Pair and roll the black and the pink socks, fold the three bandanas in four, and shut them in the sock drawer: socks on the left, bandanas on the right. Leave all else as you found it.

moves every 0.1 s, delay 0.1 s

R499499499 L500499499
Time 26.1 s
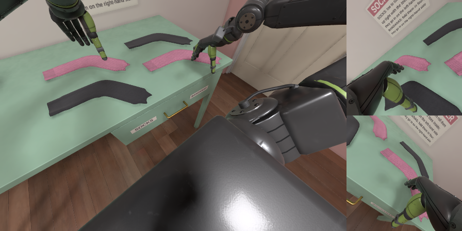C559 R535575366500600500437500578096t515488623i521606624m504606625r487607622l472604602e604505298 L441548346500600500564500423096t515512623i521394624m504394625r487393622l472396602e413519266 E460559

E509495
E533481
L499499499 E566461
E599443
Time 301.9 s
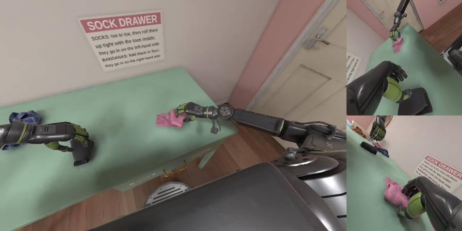C552 R514623347450584519421446529037t515521624i521573625m504573625r488573621l472576610e616578290 L410603297500600500413501451031t515476624i521430625m504430625r488430622l472427609e373572217 E482552

R497499500497499492500t500498500i500501500m500501500r500501500
R497500500496500489500e495476522
R498502500495500486500t500501500i500501500m500501500r500497500l500497500
R499502501496500488500t500506499i500499500m500499500r500495500l500495500
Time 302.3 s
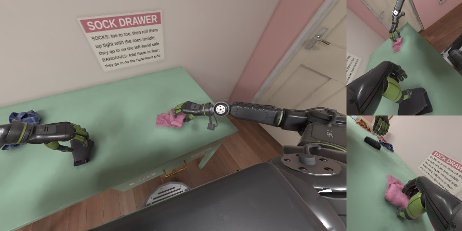C552 R513624347462591514414460531042t515518624i521575625m504575625r488575621l473578610e615570297 L410603297500600500413500451031t515476624i521430625m504430625r488430622l472427609e373572217 E482552

R499501500497501492500t500501500i500501500m500501500r500499500l500498500
Rt500504500i500498500m500499500r500497500l500497500
R501499499500500499500t500497501i500499501r500503500l500503500
hold
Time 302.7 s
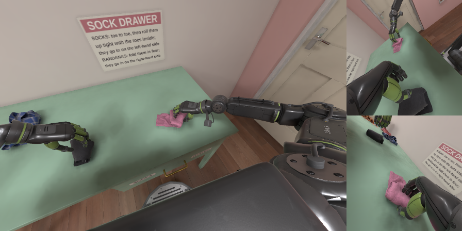C552 R513625348472595511411470533038t515522624i521575625m504575625r488572621l473574610e613568301 L410603297501600500413501451031t515476624i521430625m504430625r488430622l472427609e373572217 E482552

Rm500499500
R500500500t500500499i500498500m500498501r500501500l500500499
Rt500501500r500499500
R500500499500500501500t500503500i500496499m500496500r500497500l500497500
R500500499501500502500t500506499i500495499m500499499r500493500l500494500
R500500500501500503500t500504500i500496500m500496500r500496500l500496500
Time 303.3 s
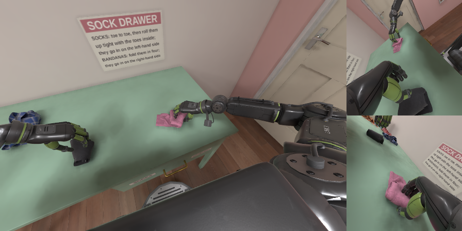C552 R513625348471595511411469533038t515520624i521573626m504573626r488574622l473575609e613568301 L410603297501600500413501451031t515476624i521430625m504430625r488430622l472427609e373572217 E482552

R500500500501500503500t501509498i500495499m500497499r500494500l500495500
R500500500501500503500t502520495i500489498m500493499l500497500
R500500499501500503500t503531489i500482495m500490497r500496500l500496500
R500500499501500503500m500491497r500497500l500497500
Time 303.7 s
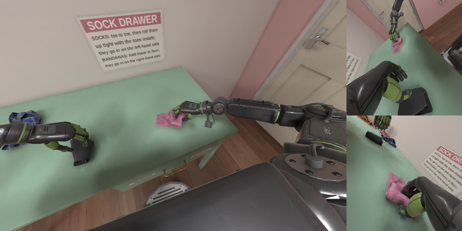C552 R513625348467594512412465532023t516531623i521567625m504569625r488567622l472569609e613568301 L410603297501600500413501451031t515476624i521430625m504430625r488430622l472427609e373572217 E482552

R500500500501500503500t502519492i499485495m500492498r500496500l500495500
R501501500501500503500m501492498r500495500
R500501499501500503500t502518492i499484495l500496500
R500501499501501503500t502519492i500483495m501492498r500496500
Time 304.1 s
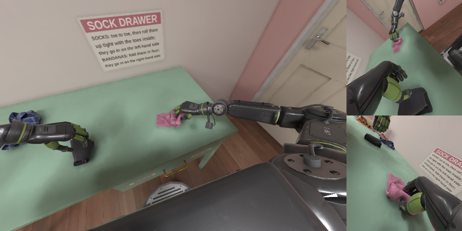C552 R512625348462592514414460532009t516541620i520564624m504564624r487563622l472564609e614569300 L410603297501600500413501451031t515476624i521430625m504430625r488430622l472427609e373572217 E482552

R500501500501500503500m500492497l500498500
R500500500501500502500t502520491i499482494m500491497r500496499l500498500
R499501499501500502500t502521491i499481494m500490497r500496499l500498500
R499501499501500503500l500498500
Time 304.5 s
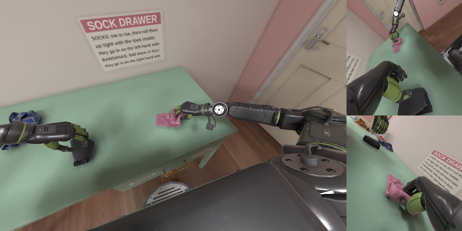C552 R512625348459590515416456531008t516541621i521564625m504563625r487561622l472561609e614570299 L410603297501600500413501451031t515476624i521430625m504430625r488430622l472427609e373572217 E482552

R499501499501500503500t502521490r500496499
R499501499501500503500t502523489i499480493m500490496l500498500
Rr500496499
R499502500500500502500
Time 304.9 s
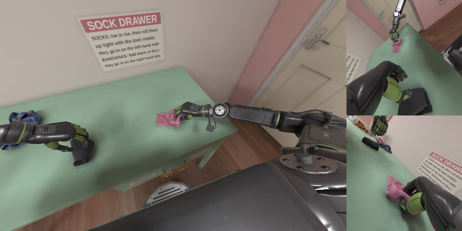C552 R512625348455588517418452531007t516541621i521564626m504562625r487559622l472559609e614573297 L410603297501600500413501451031t515476624i521430625m504430625r488430622l472427609e373572217 E482552

Ri499479492m501490496l500499500
R500501499
Rr501497500
hold
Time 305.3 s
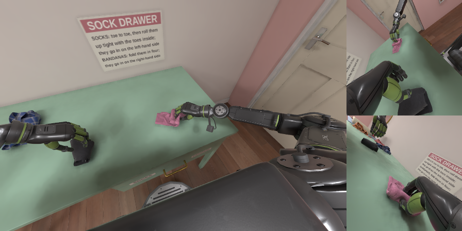C552 R512625349453587517419450531007t516541621i520564626m504562625r487559623l472558609e614574296 L410603297501600500413501451031t515476624i521430625m504430625r488430622l472427609e373572217 E482552

hold
Rm501490496
Rr500497499
Rt503524489
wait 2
R498499499499499497500
R497497499498499494500l500499500e496480516
R496493500496499490500
R495490501495498487500r500497499e492483518
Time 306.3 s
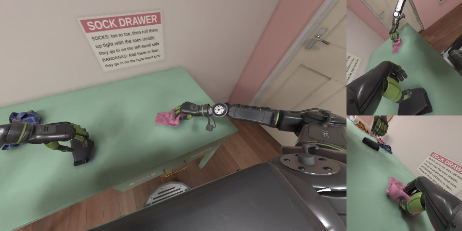C552 R511625348457589516416454531007t516541622i520564626m504561626r487558623l472557609e614570299 L410603297500600500413501451031t515476624i521430625m504430625r488430622l472427609e373572217 E482552

R495489501495499485500
R495488502495499484500m500490496
R495487502495499484500m500490496r501497499
R494488501495498484500t503525488i500479493m500490496
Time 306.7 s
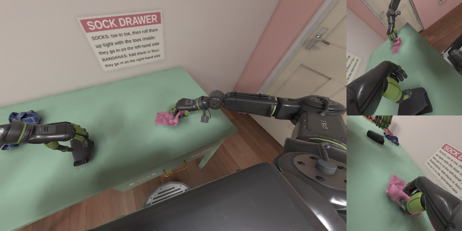C552 R510621349477597508408476531007t516540622i520563626m504561625r487557623l472557609e609565307 L410603297500600500413501451031t515476624i521430625m504430625r488430622l472427609e373572217 E482552

R493489501496497483500
R491490502496497484500t503526487m501490496r500497499l500499500
R491490501496497484500t503527487i500479492m501490496
R491490501495496484500r500497499
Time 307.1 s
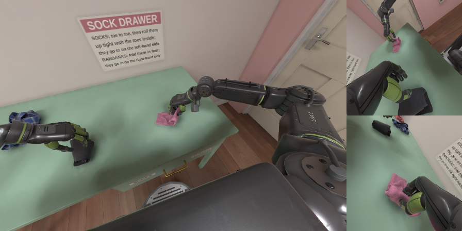C552 R507617350501600500404501529007t517539623i520562626m504559625r487556622l472556609e600563316 L410603297500600500413501451031t515476624i521430625m504430625r488430622l472427609e373572217 E482552

R490491501496496484500t502528487l501499500
R490493501496496484500t502529486i499479492m500490496r500497499
R490495501496496484500
R490497501497496484500l500499500
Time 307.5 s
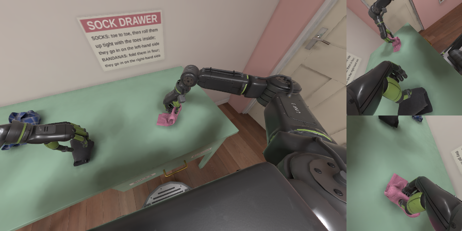C552 R504613350525597494406526523007t517538623i522561626m504559625r487555622l473555609e586559325 L410603297501600500413501451031t515476624i521430625m504430625r488430622l472427609e373572217 E482552

R489499500497496483500m501490496r501497500
R489500500498496483500t502531485
R490502500498496484500
R490503500498496484500i497480492l500499500
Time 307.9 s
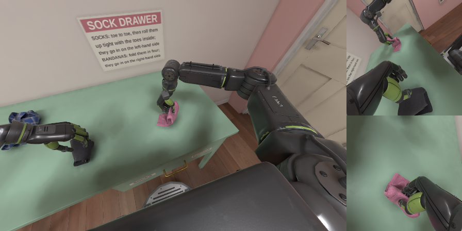C552 R500613350549587491415550516007t518537623i522560626m504558625r487554623l473554609e569556331 L410603297501600500413501451031t515476624i521430625m504430625r488430622l472427609e373572216 E482552

R490506499498496484500
R490510499498496484500i498479492e457496501
R490514499498496484500m501491496r500498499e453497499
R490515499499496484500
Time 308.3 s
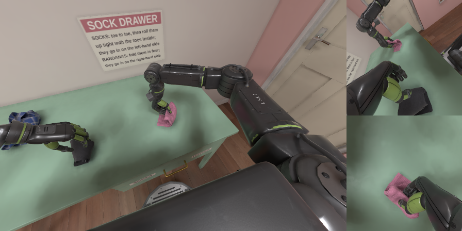C552 R496616350569572492429570509006t517537624i518560626m504557625r488553622l472553609e551555333 L410603296501600500413501451031t515476624i521430625m504430625r488430622l472427609e373572216 E482552

R492513499499497487500m501491496r500498499
R495508499500498491500t502532485
R499504499m500491496
R501501499
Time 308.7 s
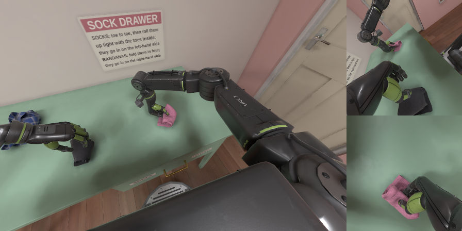C552 R493620351582556493444583504006t517537624i518559626m505556625r487552622l472553609e536556331 L410603297501600500413501451031t515476624i521430625m504430625r488430622l472427609e374572217 E482552

R502500500500500500500i502479492l500499500
Rt502533484m501491496r500498500
hold
Rm501490496
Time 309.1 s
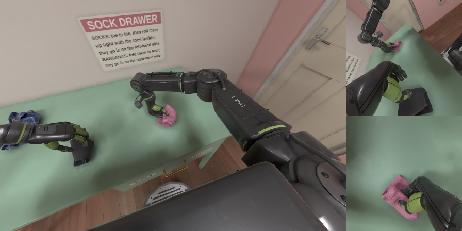C552 R493621351583556494445583504006t517537624i518559626m504556625r487552622l472553609e535557330 L410603297501600500413501451031t515476624i521430625m504430625r488430622l472427609e374572217 E482552

R501499499
hold
Ri502478491
hold
hold
Rr500498499
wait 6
Rl500499500
hold
R501499499500500502500
R501498499500500505500
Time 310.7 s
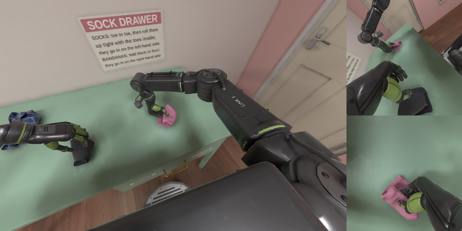C552 R493621351583556494445583504006t518536624i520559626m505556625r487551622l472552609e535557330 L410603297501600500413501451031t515476624i521430625m504430625r488430622l472427609e374572217 E482552

R501498499501500510500t501529487i500482493m500492496r501500500l500502500
R501498500501500514500t499514495i501491496m500498498r500505500l499506500
R501498500501500515500t497501500i502499499m499503500r500507499l500508500
R501498499501501516500t497498500i502500499m500503500r500508499l499508500
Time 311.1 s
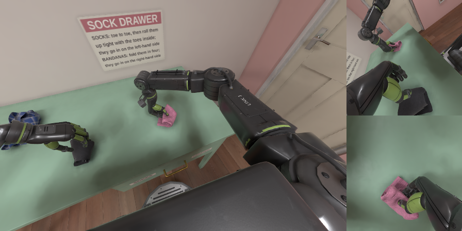C552 R492621351575566495434575505007t518536624i519559626m504557625r487553622l472553609e542557332 L410603297501600500413501451031t515476624i521430625m504430625r488430622l472427609e374572217 E482552

R501498499501501516500t496495500i501501499m500504500r501508499l500507500
R501498499501500516500t497497499r500504500l501505500
R500498499501500516500t498495499i500504499m500506499r500504500l501506500
R500498500501500515500m500503500e524503498
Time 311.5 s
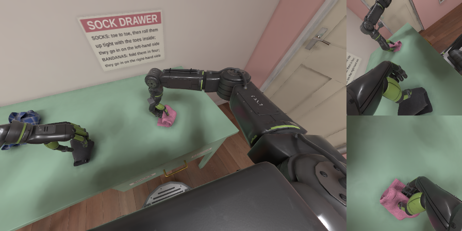C552 R491621351557582496418557506016t515531625i521562625m504562626r488562621l472563609e555558332 L410603297501600500413501451031t515476624i521430625m504430625r488430622l472427609e373572216 E482552

R500499500500500513500t499494499i499506500m500504500r500505500l500505500
R500498500500500511500t500494499i500505500m500504500r500505500l500505500
R500499499501500511500t500493500i500504501m500504500r500505500l500505500
R499499499501500511500t501493500i500504500m500505500r500506500l500506500
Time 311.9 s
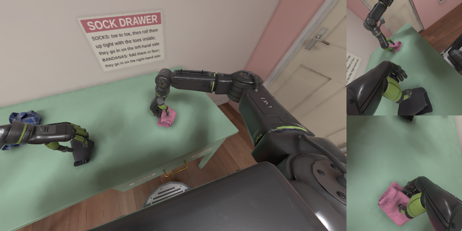C552 R490621351539592497408540507027t514525623i521568625m504567625r487567621l472569609e565560331 L410603297501600500413501451031t515476624i521430625m504430625r488430622l472427609e373572216 E482552

R499498499500500511500t501497501m500504500
R500498499500500511500t501497501i500504500m500505500r500505500l500504500
R500494500501500508500m500503500
R500489500501500505500t501497500i500504500m500503500r500503500l500503500
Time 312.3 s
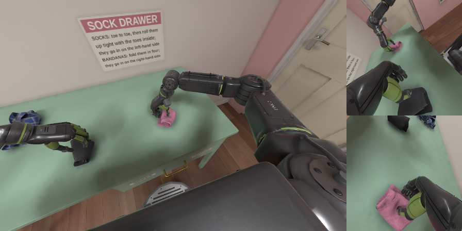C552 R488621351524597498403524507038t514519624i521572625m504572625r487573621l472575609e572563329 L410603297501600500413501451031t515476624i521430625m504430625r488430622l472427609e373572216 E482552

R500485500m500502500
R501483499i500503500m500503500r500503500l500504500
R501483499
R501483499i500502500m500502500r500502500
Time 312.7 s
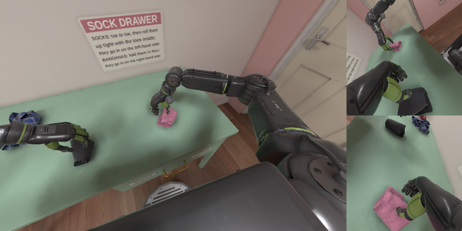C552 R488616351519598499402519507044t515516624i521576625m504575625r487576621l472578609e574562329 L410603297501600500413501451031t515476624i521430625m504430625r488430622l472427609e373572216 E482552

R501485500
R502490500m500501500
R501494500
R501497499
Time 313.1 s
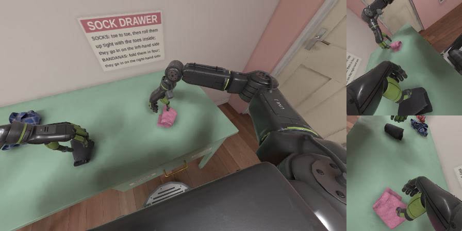C552 R488610351519598499402519507046t515516624i521577625m504577625r487578621l472580609e574559329 L410603297501600500413501451031t515476624i521430625m504430625r488430622l472427609e373572216 E482552

R501499499
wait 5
R502499499
hold
hold
